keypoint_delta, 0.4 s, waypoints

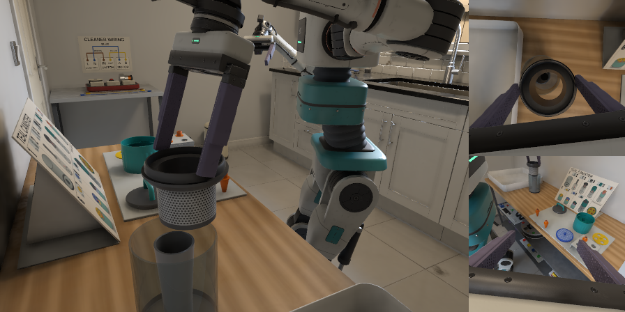R 63 94 1362, -26 48 -83, -95 4 32, 128. L -71 157 434, -26 94 -21, -62 0 79, 115. Camera 429, 0 34 94, 100 -1 0

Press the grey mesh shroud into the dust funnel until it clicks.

R500500500500500499500500500 L481550460507501494489499506
